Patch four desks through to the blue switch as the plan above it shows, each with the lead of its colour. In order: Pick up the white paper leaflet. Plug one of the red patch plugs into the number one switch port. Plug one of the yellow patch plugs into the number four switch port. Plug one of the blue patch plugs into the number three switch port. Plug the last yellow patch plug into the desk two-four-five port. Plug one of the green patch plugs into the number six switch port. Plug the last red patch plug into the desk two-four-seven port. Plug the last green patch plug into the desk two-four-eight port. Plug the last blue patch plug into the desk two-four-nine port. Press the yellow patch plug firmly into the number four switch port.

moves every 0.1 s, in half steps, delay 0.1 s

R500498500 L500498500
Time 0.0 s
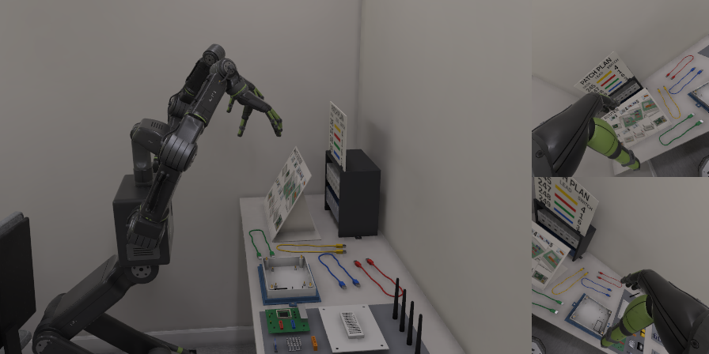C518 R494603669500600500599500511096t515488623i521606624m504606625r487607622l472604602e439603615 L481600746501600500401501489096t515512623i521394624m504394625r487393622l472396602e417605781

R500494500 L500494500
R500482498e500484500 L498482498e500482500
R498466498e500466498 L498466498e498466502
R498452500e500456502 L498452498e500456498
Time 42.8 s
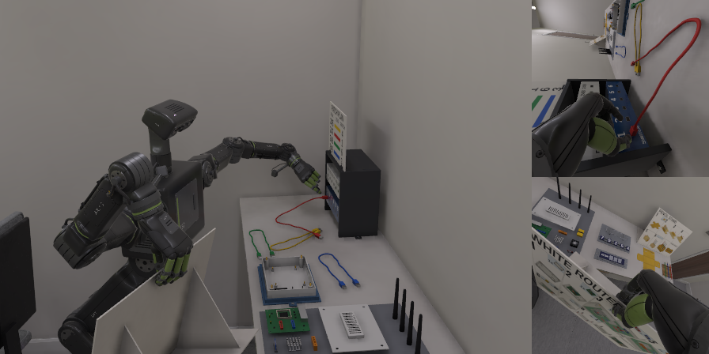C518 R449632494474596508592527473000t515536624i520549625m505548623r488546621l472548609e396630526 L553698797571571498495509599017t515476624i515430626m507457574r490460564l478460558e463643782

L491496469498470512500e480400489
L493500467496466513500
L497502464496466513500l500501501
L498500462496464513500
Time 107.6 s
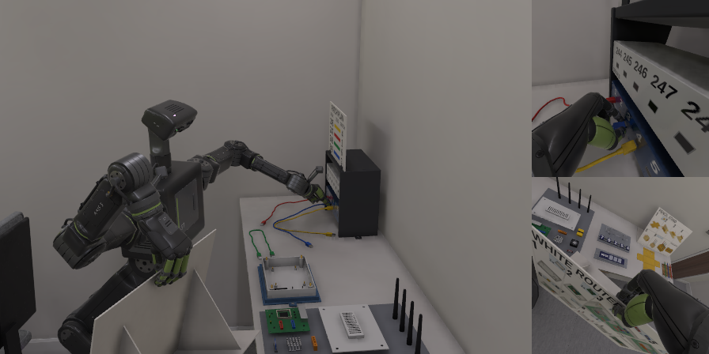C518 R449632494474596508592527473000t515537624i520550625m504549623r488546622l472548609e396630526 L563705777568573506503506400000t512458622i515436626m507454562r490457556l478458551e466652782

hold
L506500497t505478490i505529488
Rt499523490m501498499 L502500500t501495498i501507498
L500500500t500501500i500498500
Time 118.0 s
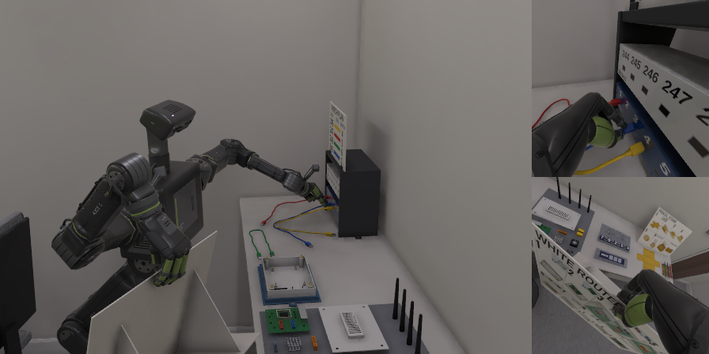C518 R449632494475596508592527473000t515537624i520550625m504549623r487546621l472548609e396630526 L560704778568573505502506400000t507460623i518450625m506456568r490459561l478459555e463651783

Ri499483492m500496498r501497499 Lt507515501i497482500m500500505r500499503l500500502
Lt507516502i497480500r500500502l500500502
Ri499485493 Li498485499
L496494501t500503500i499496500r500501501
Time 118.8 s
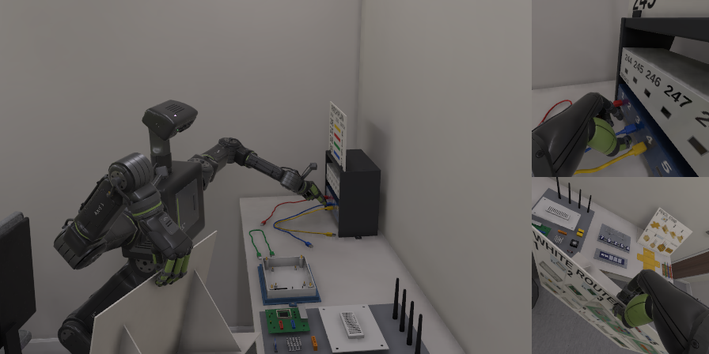C518 R449632494474596508592527473000t515536624i519549625m504549624r488546621l472548609e396630526 L557701778568573506502506400019t515477624i515429626m506456574r490459565l478460559e461649784

L479476479498506502500
L489488455497514505500
L498502434497520507500
L505514414497524509500
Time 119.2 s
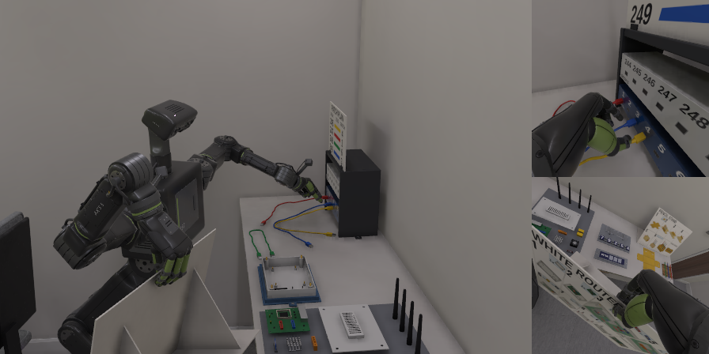C518 R449632494474596508592527473000t515536624i519549625m504549624r488546621l472548609e396630526 L553697770567574500494505400018t515476624i515430626m506456574r490460566l479461560e457648785

L508520408497526509500
L510524407497526509500
L510528418497524509500
L507540438497518507500
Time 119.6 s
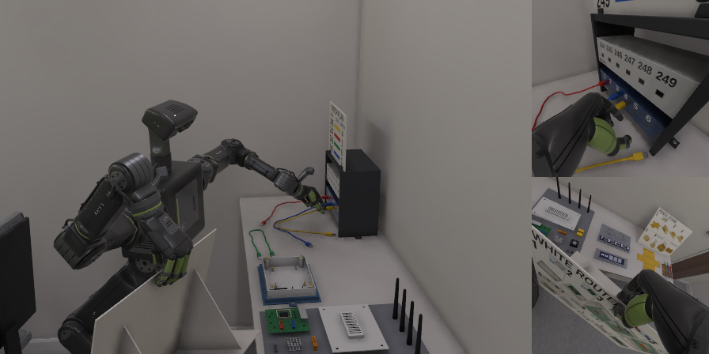C518 R449632494474596508592527473000t515536624i519549625m504549624r488546621l472548609e396630526 L555703747559579485473501404018t515476624i515430626m506456574r490460566l479461560e466652782

L505548463499512504500
L502544484498506502500
L499532496
L498518502
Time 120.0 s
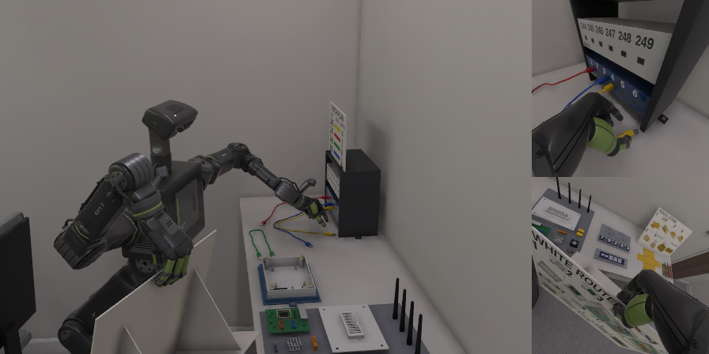C518 R449632494474596508592527473000t515536624i519549625m504549624r488546621l472548609e396630526 L556712742557580481468500405018t515476624i515430626m506456574r490460566l479461560e469654780

hold
hold
hold
L502504502
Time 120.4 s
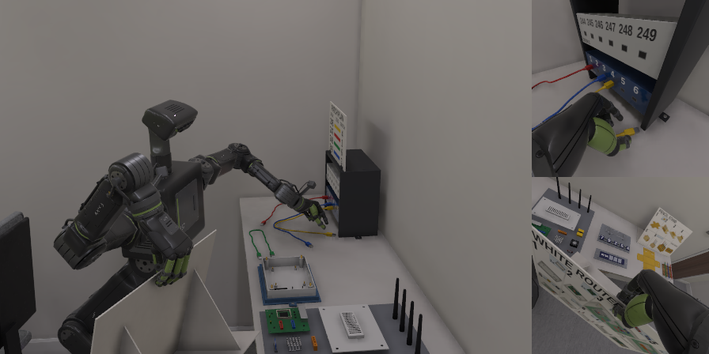C518 R449632494474596508592527473000t515536624i519549625m504549624r488546621l472548609e396630526 L556713742557580481468500405018t515476624i515430626m506456574r490460566l479461560e470655780

L506512501500502498500
L510524499500504498500
L510530499500504498500
L508528501
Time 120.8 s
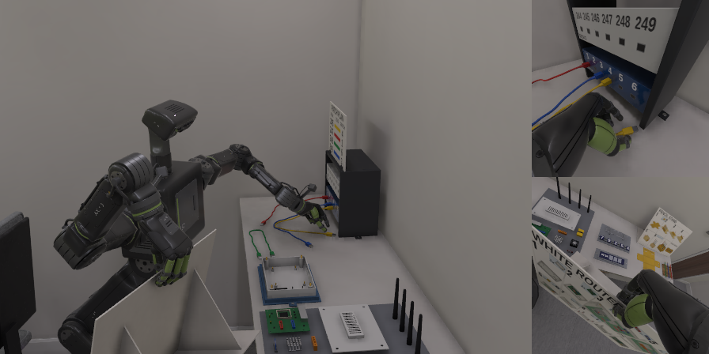C518 R449632494474596508592527473000t515536624i519549625m504549624r488546621l472548609e396630526 L557718741557579479466500406018t515476624i515430626m506456574r490460566l479461560e471656779

L506524501500502498500
L504516501
L500510502
hold
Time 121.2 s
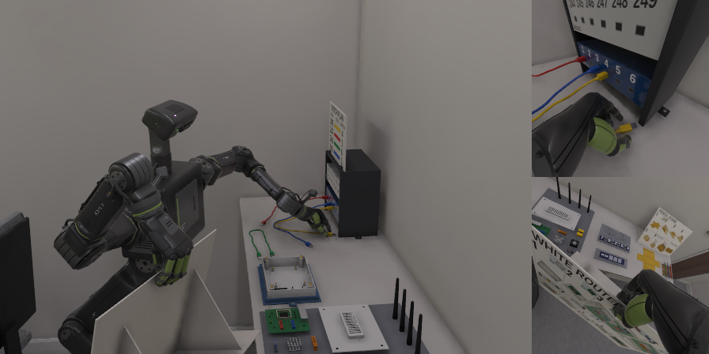C518 R449632494474596508592527473000t515536624i519549625m504549624r488546621l472548609e396630526 L559722741558579479465501406018t515476624i515430626m506456574r490460566l479461560e472657779

hold
hold
hold
Rr501498499 L500502500
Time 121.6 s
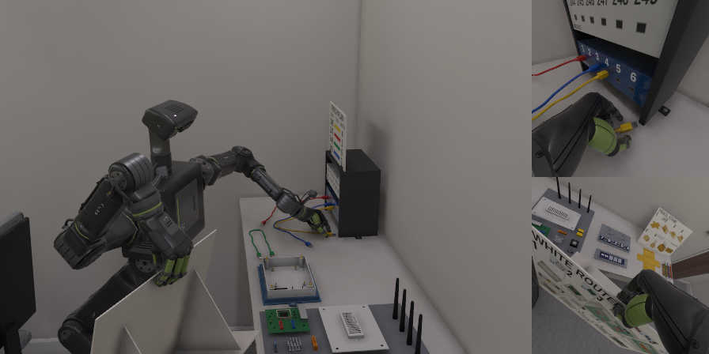C518 R449632494474596508592527473000t515536624i519549625m504549624r488546621l472548609e396630526 L558722741558579479465501406018t515476624i515430626m506456574r490460566l479461560e472657779

hold
L500504502
Rt499522491m501497498r500499499 L500500502
Li500500499
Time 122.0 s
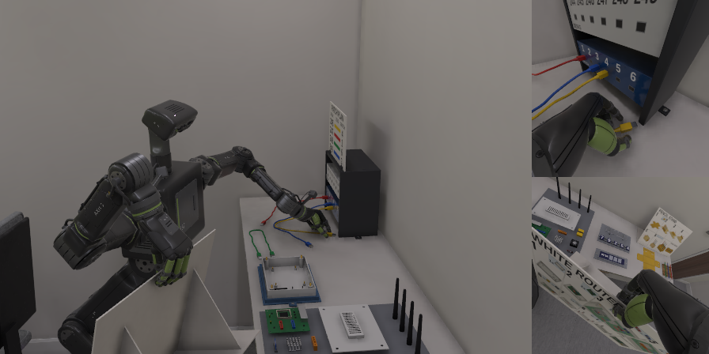C518 R449632494474596508592527473000t515536624i519549625m504549624r488547621l472548609e396630526 L558722741558579479465501406018t515476624i515431626m506456574r490460566l479461560e473658779

hold
hold
Rm500496498
hold
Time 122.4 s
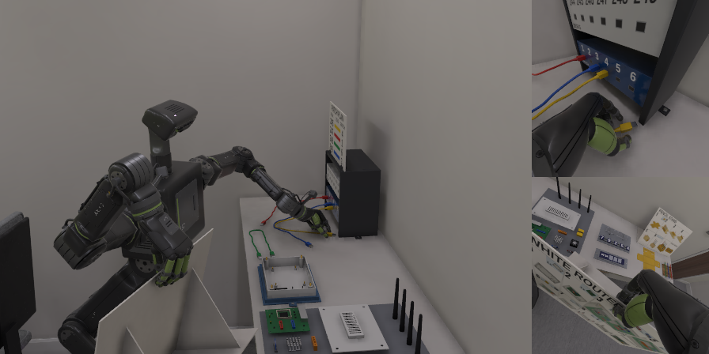C518 R449632494474596508592527473000t514536624i519549625m504549623r488547621l472548609e396630526 L558722741558579479465500406017t515476624i515431625m506456574r490460566l479461560e473658779

Lt500495500i500503501
hold
Lt500495500i500504500
Lt499496500i500506500
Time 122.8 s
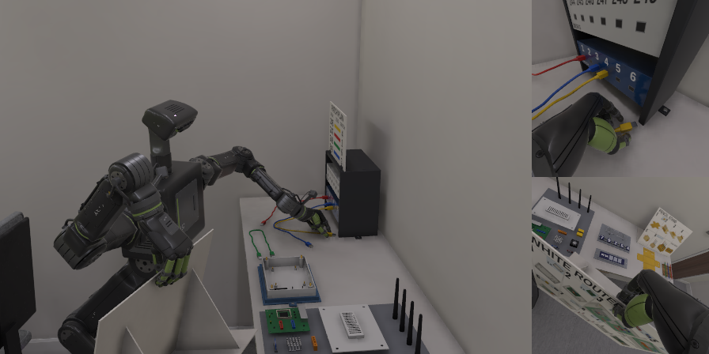C518 R449632494474596508592527473000t514536624i519549625m504549623r488547621l472548609e396630526 L558722741558579479465501406011t516471624i515433626m506456574r490460566l479461560e473658779

Lt499496500i500506500
Lt499496500i500506500
Lt500495500i501507500
Lt500495500i501506500
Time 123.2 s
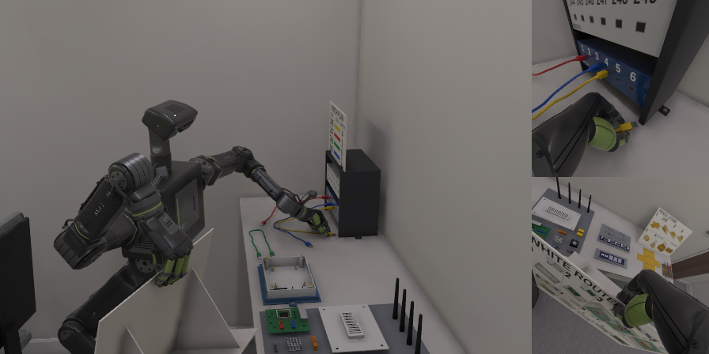C518 R449632494474596508592527473000t514536624i519549625m504549623r488547621l472548609e396630526 L558722741558579479465500406004t515467625i516440626m506456574r490460566l479461560e473658779

Lt500495498i501506498
Lt501484494i503516493m500500498r500499498l500499498
L500500502t501482493i503518492m500500497r500500497l501500497
Lt501486495i502513495m500500497r500500497l501500497
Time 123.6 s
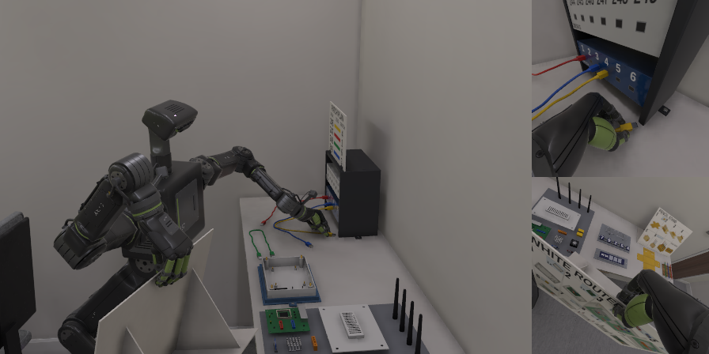C518 R449632494474596508592527473000t514536624i519549625m504549623r488547621l472548609e396630526 L558722741558579479465500406002t515466624i516442625m506456573r490460565l479461559e473658779

Lm500500497r500500497l501500497
Lm500500497r500500497
Lm500500497r500500497l500500498
Lm500500497r500500497l500500498
hold
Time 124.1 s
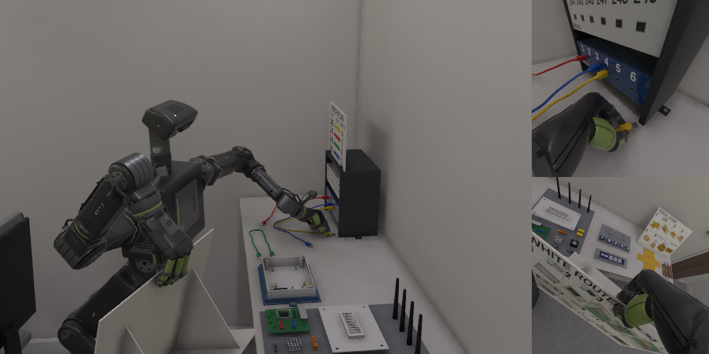C518 R449632494474596508592527473000t514536624i519549625m504549623r488547621l472548609e396630526 L558722741558579479465501406002t515466624i516442625m506456568r491460560l479461555e472658779

Lm500500497r500499497l500499498
L498496502
L498492502m500500497r499499498l500499498
L500486502
L500480500
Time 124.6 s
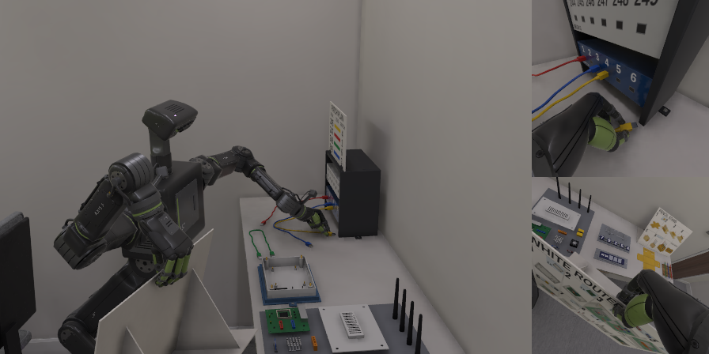C518 R449632494474596508592527473000t514536624i519549625m504549623r488547621l472548609e396630526 L558721741558579479465501406002t515466624i516442625m506456564r490459557l479460552e472657779

L500478500m500499499r500498499l500499499
L500482502
L500490502
L500496502
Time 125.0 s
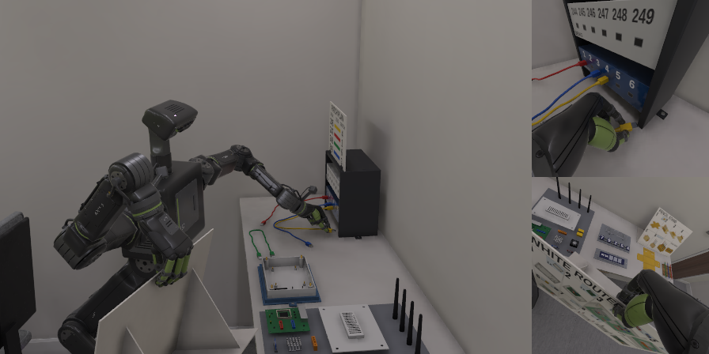C518 R449632494474596508592527473000t514536624i519549625m504549623r488547621l472548609e396630526 L558718741558579479465501406002t515466624i516442625m506455563r490458556l478459551e471656779

hold
hold
L499492508498498500500
Rt500523491i500484492r500499500 L497484519498494500500
